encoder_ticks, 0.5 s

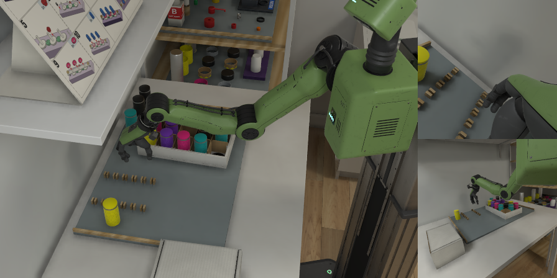R joints 35 13 77 -85 12, 630 -292 131, -15 -3 -99, 94 -32 -14, 59, tips 15 10 125, 24 84 126, 6 84 126, -10 40 66. Torso joints 748. Base. Camera 640 965 1293, -14 -74 -66, -98 19 0
2449,2194,2922,1081,2188,59,15,10,125,24,84,126,6,84,126,-10,40,66,748,0,0,2048

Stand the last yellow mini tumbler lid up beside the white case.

2561,2069,2716,1267,1991,60,15,9,125,24,84,126,6,84,126,-10,40,65,748,0,0,2048
